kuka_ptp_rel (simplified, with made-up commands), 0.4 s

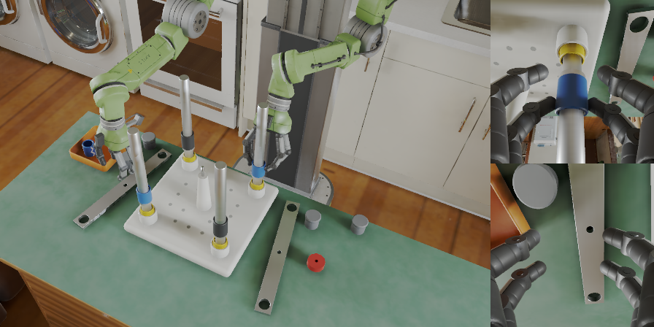R joints 6 15 28 45 148 99 70, 586 -260 71, 8 -4 -100, 29 96 -1, 59, tips 18 -37 146, 18 37 147, -18 37 146, -18 -36 147. L joints -22 -31 29 104 142 89 86, 442 103 134, 50 1 -87, 0 100 1, 46, tips 19 31 147, 18 -31 147, -18 -23 147, -18 23 146. Torso joints 847. Base. Camera 1264 419 1081, -62 -27 -74, -44 90 4

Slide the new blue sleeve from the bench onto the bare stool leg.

R: PTP_REL {A1 -1.49, A2 10.50, A3 -8.81, A4 -9.57, A5 3.24, A6 -5.62, A7 -0.51}
R: GRIP(58.3)
L: PTP_REL {A1 -0.12, A2 -0.22, A3 0.02, A4 0.22, A5 -0.08, A6 -0.02, A7 0.13}
L: GRIP(46.1)
